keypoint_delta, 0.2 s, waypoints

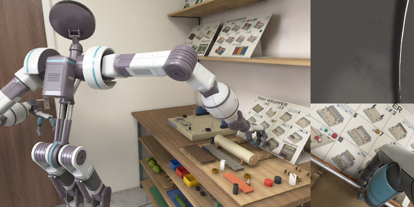R 559 531 1154, 30 95 11, 89 -32 33, 4, tips 22 47 152, 29 71 154, 6 71 154. L -772 553 1471, 17 89 -43, -98 19 2, 93, tips 21 -1 153, 30 -115 154, 6 -115 154. Base. Camera 1397, -1 24 97, 100 2 0

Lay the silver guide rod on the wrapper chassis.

R499475500505499501497502498t502520493i500487495m500492496 L499500500496502500505500500t500500500i500500500m500500500 B500500500
